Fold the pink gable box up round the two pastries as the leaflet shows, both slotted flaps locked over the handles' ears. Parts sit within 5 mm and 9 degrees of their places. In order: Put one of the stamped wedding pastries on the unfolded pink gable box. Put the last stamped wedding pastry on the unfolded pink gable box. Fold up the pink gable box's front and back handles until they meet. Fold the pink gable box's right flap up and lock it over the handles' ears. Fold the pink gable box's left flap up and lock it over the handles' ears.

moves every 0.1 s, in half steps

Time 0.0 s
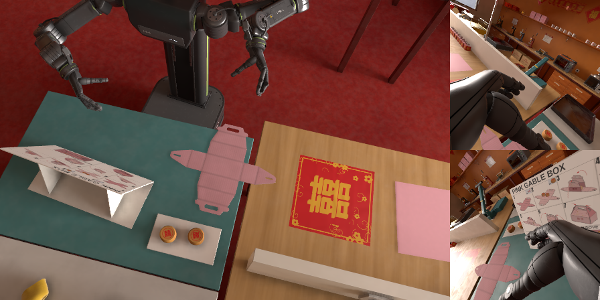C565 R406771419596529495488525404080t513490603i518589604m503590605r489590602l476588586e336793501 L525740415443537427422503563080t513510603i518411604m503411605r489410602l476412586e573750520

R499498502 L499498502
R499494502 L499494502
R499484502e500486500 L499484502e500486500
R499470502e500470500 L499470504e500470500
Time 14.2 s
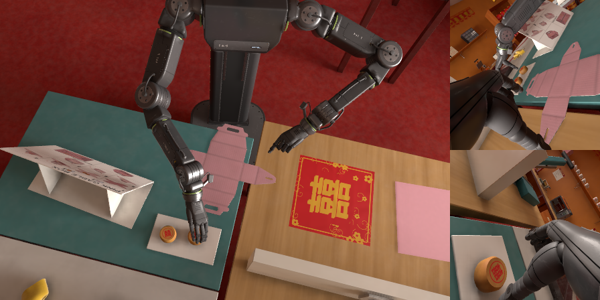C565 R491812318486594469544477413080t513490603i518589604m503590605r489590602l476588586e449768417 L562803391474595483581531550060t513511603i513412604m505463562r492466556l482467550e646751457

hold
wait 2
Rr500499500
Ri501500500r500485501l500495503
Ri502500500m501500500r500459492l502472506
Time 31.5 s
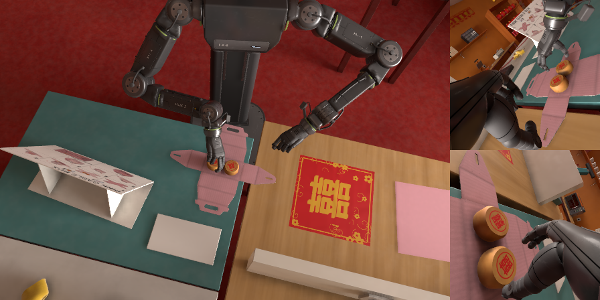C565 R503822383477595478545490411066t513500605i520579605m505579605r492534555l482533550e432786443 L562803391474595483581531550023t513485590i514436591m505463563r492466556l482467550e646751457

R488462457
R492482469
hold
hold
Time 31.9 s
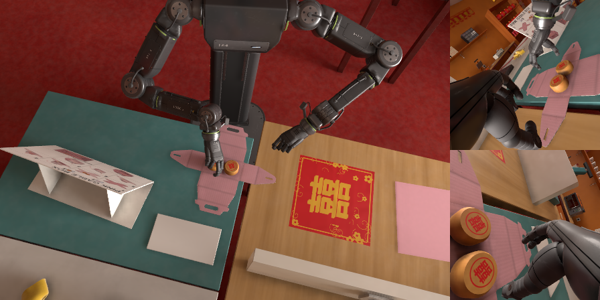C565 R502819378477595478545490411066t513500605i520579605m505579605r492534555l482533550e432784440 L562803391474595483581531550023t513485590i514436591m505463563r492466556l482467550e646751457

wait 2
Ri500501500m500499500
Rt500498500i498504500m499488498
Rt500494500i496507500m499468485
Rt500491499i494508499m500463469
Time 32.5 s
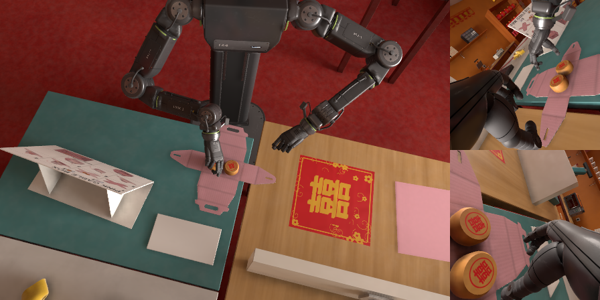C565 R502819378477595478545490411062t513495605i517585605m504555596r492534555l482533550e432784439 L562803391474595483581531550023t513485590i514436591m505463563r492466556l482467550e646751457

Rt500493498i495506498m500474464
Rt500496499m501489476
hold
Rm500498494
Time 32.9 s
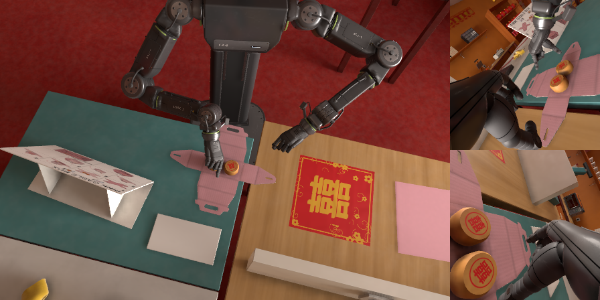C565 R502819378477595478545490411059t513490603i513587605m505537566r492534555l482533550e432784439 L562803391474595483581531550023t513485590i514436591m505463563r492466556l482467550e646751457

Rm500499496
R498500498t500503501i500496501 L497500505
R496500488504500497500t500508501i500490496 L488506512
R494502473507502495500t500511497i500489491 L475514526502498498500
